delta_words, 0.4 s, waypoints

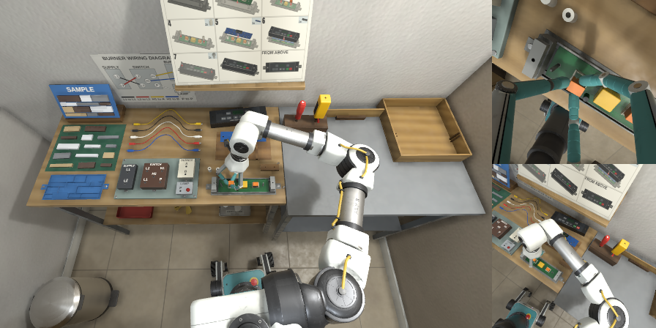R -65 907 356, -20 97 -11, 98 20 0, 14, tips 0 -12 199, 13 7 199, -11 6 199. Camera 954, 0 90 44, 100 0 0

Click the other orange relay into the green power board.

R left 1 down 11 away 1 tipaway 1 cw 1 tipright 3 close 14t500505499i491496497m509496497
